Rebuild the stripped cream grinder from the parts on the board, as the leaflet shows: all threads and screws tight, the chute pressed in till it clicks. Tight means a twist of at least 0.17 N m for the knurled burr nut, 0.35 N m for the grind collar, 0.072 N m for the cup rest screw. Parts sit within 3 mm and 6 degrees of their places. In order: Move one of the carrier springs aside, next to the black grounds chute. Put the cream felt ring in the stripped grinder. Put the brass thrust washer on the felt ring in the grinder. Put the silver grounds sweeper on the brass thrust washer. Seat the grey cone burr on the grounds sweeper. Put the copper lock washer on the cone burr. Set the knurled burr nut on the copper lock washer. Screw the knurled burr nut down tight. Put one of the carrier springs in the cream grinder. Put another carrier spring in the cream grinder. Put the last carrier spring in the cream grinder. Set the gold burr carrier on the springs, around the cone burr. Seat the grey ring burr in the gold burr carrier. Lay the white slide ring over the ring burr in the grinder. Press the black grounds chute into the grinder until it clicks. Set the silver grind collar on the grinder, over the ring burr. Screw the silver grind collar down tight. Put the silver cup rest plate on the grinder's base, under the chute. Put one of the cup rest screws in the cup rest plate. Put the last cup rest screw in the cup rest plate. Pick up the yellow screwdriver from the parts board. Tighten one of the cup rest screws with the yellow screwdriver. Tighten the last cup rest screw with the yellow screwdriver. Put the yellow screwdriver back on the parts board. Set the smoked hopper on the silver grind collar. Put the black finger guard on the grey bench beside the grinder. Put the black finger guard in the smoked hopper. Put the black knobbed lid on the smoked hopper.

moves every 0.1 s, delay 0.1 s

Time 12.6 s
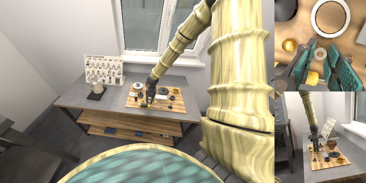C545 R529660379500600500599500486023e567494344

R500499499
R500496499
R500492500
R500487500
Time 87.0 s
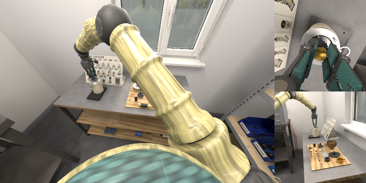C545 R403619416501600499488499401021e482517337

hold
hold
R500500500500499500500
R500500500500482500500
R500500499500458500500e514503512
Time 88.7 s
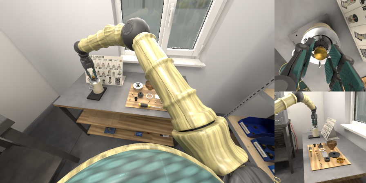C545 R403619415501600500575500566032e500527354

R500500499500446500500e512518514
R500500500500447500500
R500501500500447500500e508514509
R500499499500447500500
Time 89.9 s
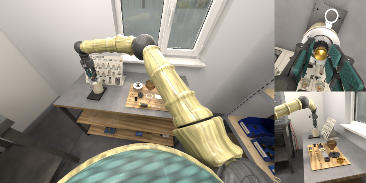C545 R402619415501600500400501502032e509542363

R500500500500464500500
R501500500500485500500
hold
hold
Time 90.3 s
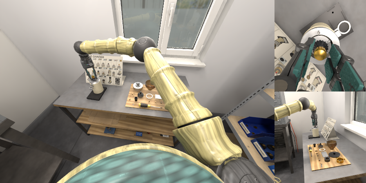C545 R402619415501600500413501451032e510545364

R500500500500501500482
hold
hold
hold
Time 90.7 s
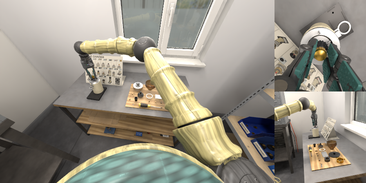C545 R402619415501600500412500452021e510545364

hold
R500499499500515500500
R500499499500536500500
R500499499500549500500
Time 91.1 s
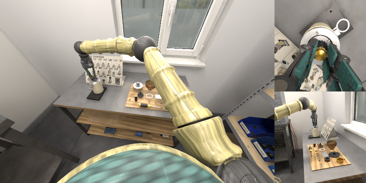C545 R402619415501600500406500467021e510544364

R500499499500553500500
R500499500500554500500
R500499500500553500500e495490495
R500499500500553499500
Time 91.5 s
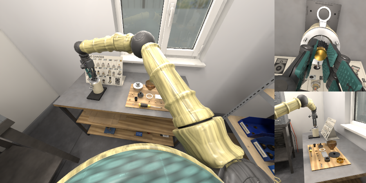C545 R402619415500600500410501544021e507538361

R500499500500554500500e494489494
R500499500500554500500
R500499500500554499500e493490493
R500499500500553499500
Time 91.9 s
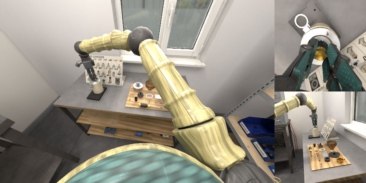C545 R402619415500600499469501595021e505534359

R500499500500554500500
R500499500500554500500e492489491
R500499500500554499500
R500499500500553499500
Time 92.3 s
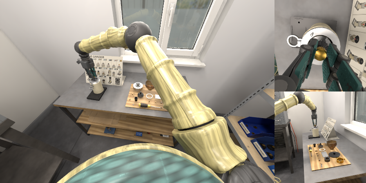C545 R402619415500600499548501588021e502529356

R500499500500553499500e490489490
R500499500500555499500
R500499500500556500500e489489489
R500499500501556499500
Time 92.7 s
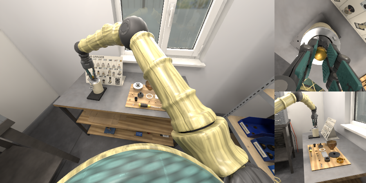C545 R403619415500600499599500515021e496524350

R500499500501556499500
R500499500500556499500e487492487
R500499500500556499500
R500499500500556499500
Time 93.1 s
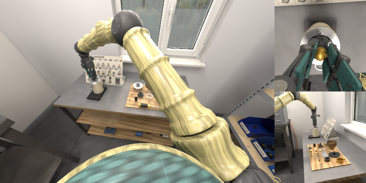C545 R403619415500600499577499436021e490520344

R500499500501556499500e484493485
R500499500501557499500
R500499500500557499500
R500499500500539500500
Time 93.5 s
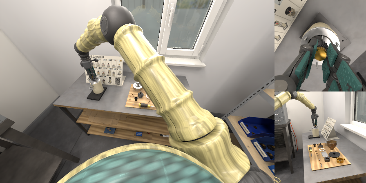C545 R403619416501600499512499401021e485517340

R500499500501515500500
hold
hold
R500499500500500500510
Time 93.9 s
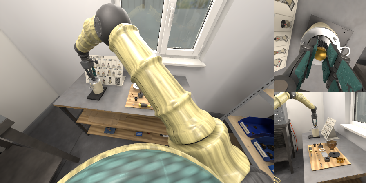C545 R403619415501600499488499401021e481517336

hold
hold
hold
R500500500500491500500
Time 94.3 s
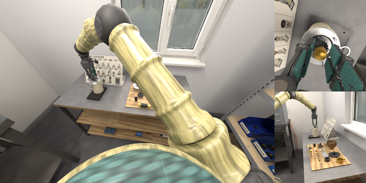C545 R403619416500600499488499401031e481517336

R500500500500468500500e511503510
R500500500500449500500
R501500500500444500500
R500500499500444500500e517506515
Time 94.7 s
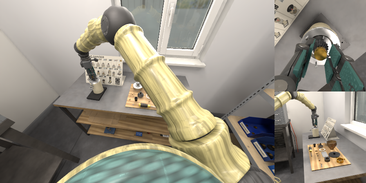C545 R403619416501600499540499408031e485518340

R499500499500443500500
R500500500500444500500
R501500500500444500500e515510515
R500500499500444500500
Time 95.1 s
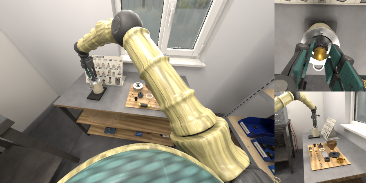C545 R403619416501600500595499470031e492521346

R500500500499444500500
R500500499499444500500e512512513
R500500500500445500500
R500500500500445500500
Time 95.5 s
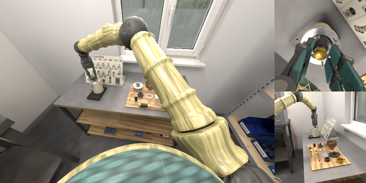C545 R403619415501600499580499560031e499526353

R500500500500444500500e511513511
R499500499500446500500
R500501500500447500500e512517513
R500499500500446500500
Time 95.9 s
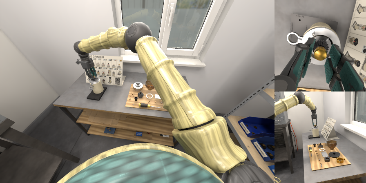C545 R402619415501600500521500598031e502530356

R500501500499446500500
R500500499499447500500e507513508
R500500499500447500500
R500500500500446501500
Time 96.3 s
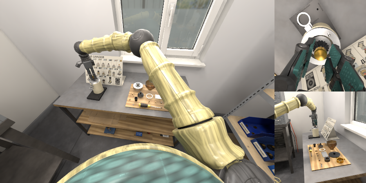C545 R403619415501600499444501583031e506537360

R500500499500446500500e506512506
R500500500500446500500
R500500500500447500500
R500500499500448500500e504511505
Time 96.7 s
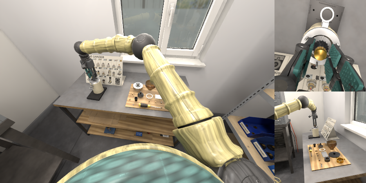C545 R402619415501600499401501516031e508541363

R499500499500448500500
R500500500500461500500
R500500500500481500500
R500500500500495500500
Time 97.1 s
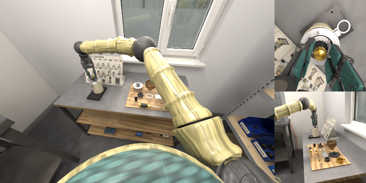C545 R402619415501600500412501453031e510544364

R500500500
hold
R500500500500500500482
hold
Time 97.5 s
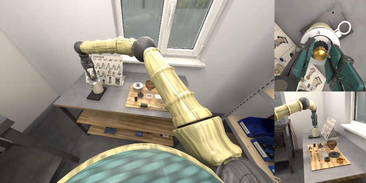C545 R402619415501600500412501452025e510545364

hold
hold
R500500499500512500500
R500500499500534500500
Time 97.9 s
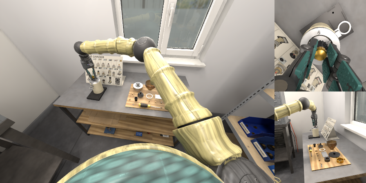C545 R402619415501600500411501454021e510545364

R500500499500549500500
R500500499500552500500
R500500499500553500500
R500500500500554500500e495490495
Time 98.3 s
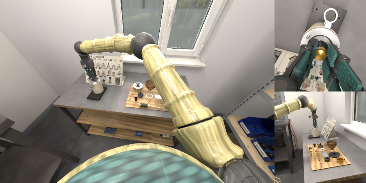C545 R402619415501600499403501522021e508540362

R500500500500554499500
R500500500500554499500
R500500500500553499500e494489492
R500500500500553499500
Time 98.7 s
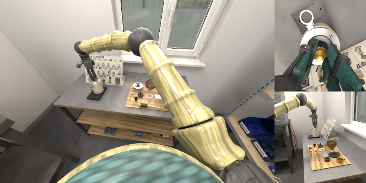C545 R402619416501600499458501591021e505534359

R500500500500553500500e493490493
R500500500500553500500
R500500500500554499500e491489491
R500500500500555499500
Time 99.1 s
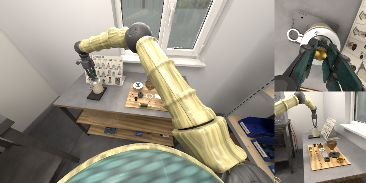C545 R402619415500600499527501596021e503530356

R500500500500555499500e490489490
R500500500500555499500
R500500500500556499500
R500500500501556499500e488490488
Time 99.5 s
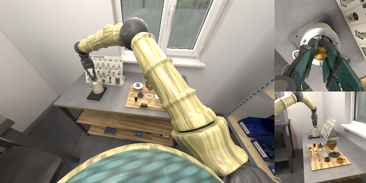C545 R402620415500600499589500545021e498526352

R500500500501556499500
R500500500500557500500
R500500500500556500500
R500500500500556499500e485492485
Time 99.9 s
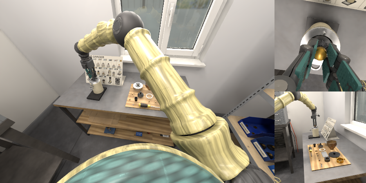C545 R403619416500600499588499453021e491520345

R500500500500556499500
R500500500500556499500e484495486
R500500500500557499500
R500500500500557499500
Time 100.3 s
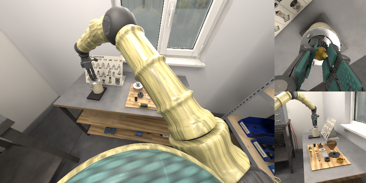C545 R403619416500600499534499406021e486518341

R500500500501539499500
R500500500501516499500
hold
hold
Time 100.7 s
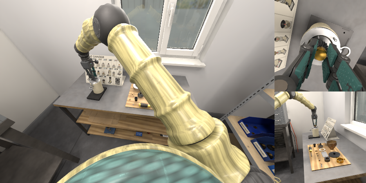C545 R403619416501600499488499401021e480517336

R500500500500499500510e504500503
Re506501505
hold
R500499500
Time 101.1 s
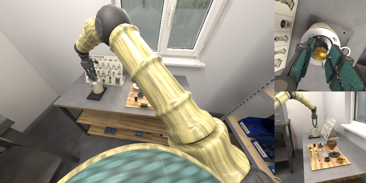C545 R403620416501600499488499401031e482517337

R500499499500492500500e508501507
R500499500500471500500
R501500501500453500500e517506516
R500500500500445500500
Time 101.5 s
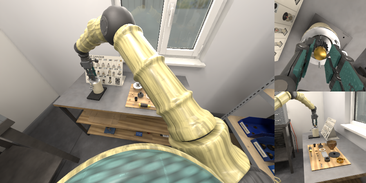C545 R403619416501600499517499402031e485518339

R499500499500443500500
R500500499500444500500e516508515
R501500500500444500500
R501500501499443500500
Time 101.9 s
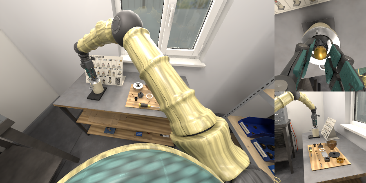C545 R403619415501600500585499448031e492521346

R500500500499443500500e514512514
R499501499500444500500
R500500500500446500500
R500500499500450500500
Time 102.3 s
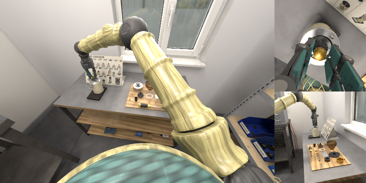C545 R403620415501600500592499540031e498526352

R500499499500455500500
R500499500499454500500
R500500500499450500500
R500501500500447500500
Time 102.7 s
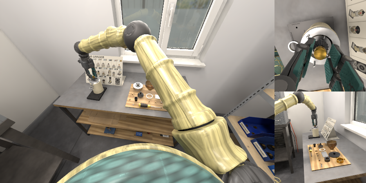C545 R403619416501600499552500586031e501529355

R499500500500446500500e510512508
R500500499500446500500
R500501500500446500500
R500500500500445500500e508513508
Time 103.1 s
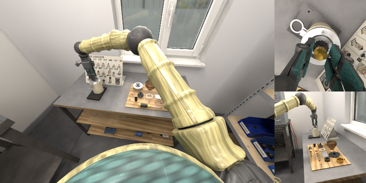C545 R402619415501600500473501596031e504533358

R500500499500447500500
R500500500500448500500
R500500500500449500500e505511506
R500500499499448500500
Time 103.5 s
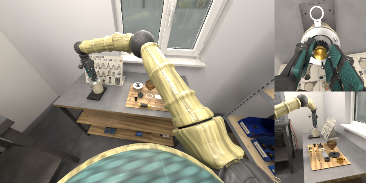C545 R402619415501600500412501548031e507538361

R500500500499448500500
R500500500500448500500e503511505
R499500499500448500500
R500500499500448500500e508523509
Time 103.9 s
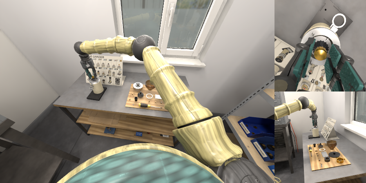C545 R402619415501600500404501472031e509543363

R500500499500458500500e510531511
R501502501500479500500
R500500500500495500500
hold
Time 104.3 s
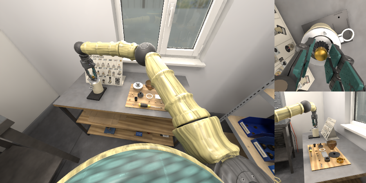C545 R402619415501600500428501430031e511552366

hold
hold
hold
R501501500
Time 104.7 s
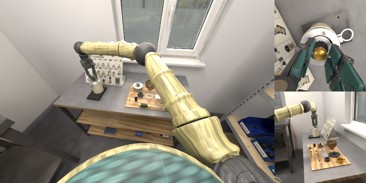C545 R402619415501600500428501431031e511551366

hold
hold
hold
hold
R500499500500500500482
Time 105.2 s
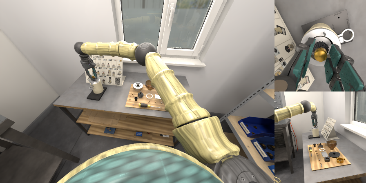C545 R403620415501600500428501431031e512552367

hold
hold
hold
R500500500500502500500
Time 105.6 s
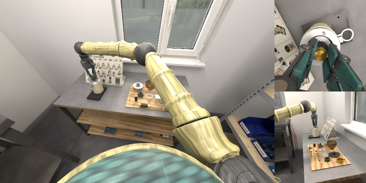C545 R403619415501600500428501431022e512552366

R500500500500519500500
R500500500500540500500
R501500500500550500500
R501500500500552500500e498492498
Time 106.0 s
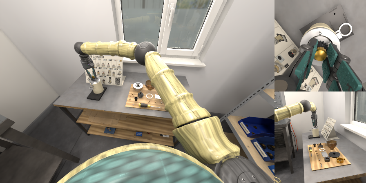C545 R402620415501600499411501454021e511550366

R501500500500553500500
R501500500500553500500
R501500501500553500500e497491497
R501500501500552499500
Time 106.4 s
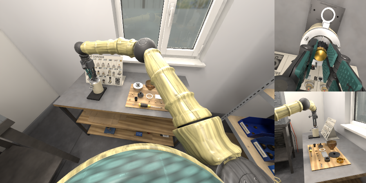C545 R402620415500600499405501531021e510545364

R501500501500552499500e497492496
R501500500500553499500
R501499500500552499500e496490495
R501499500500553499500
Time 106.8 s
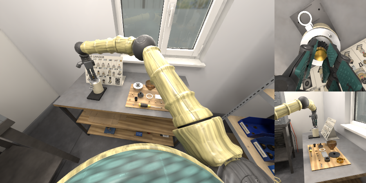C545 R402620415500600499455501589021e509542363

R501499500500553499500e495490495
R501499500500552499500
R501499500500552499500
R501499500500552499500e494490493
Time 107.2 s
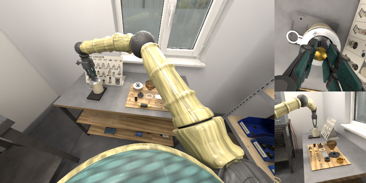C545 R402620415500600499531501595021e507537361

R501499500500553499500
R501499500500554499500e493489492
R501499500500555499500
R501499500500555499500e491488491
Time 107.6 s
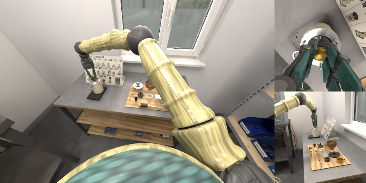C545 R402620415500600499590500544021e504533358

R501499500500552499500
R501499500500544499500
R501499500500537499500e493493493
R501499500501534499500
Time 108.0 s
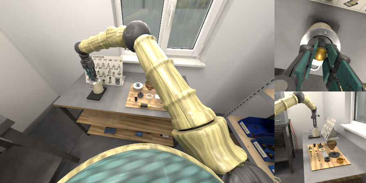C545 R403620416500600499594499465021e500528354

R501499500500533499500
R501499500500533500500
R501499501500534500500e494494494
R501499501500534499500
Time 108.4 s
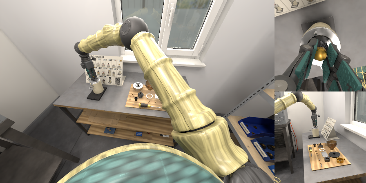C545 R403620415500600499572499430022e498525351

R500499501500533499500
R501499501501532500500e494493494
R501499501501530500500
R501499501500519500500
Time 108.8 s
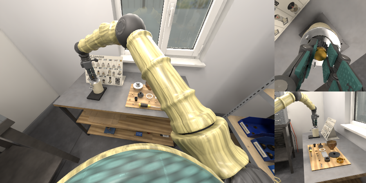C545 R403620416501600499526499404022e494522348

hold
hold
R501499501501501500510
hold
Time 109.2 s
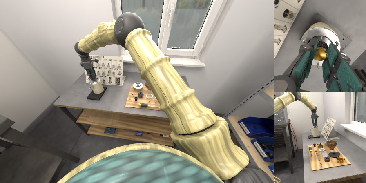C545 R403620416501600499516499401021e494522348

hold
hold
R499499499
R499493499
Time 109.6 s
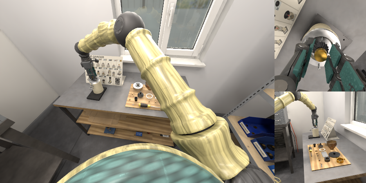C545 R403620416501600500515500401032e493522347

R502486498
R509478495500498500500
R518477491500494500503
R531491486500489500500e532474501
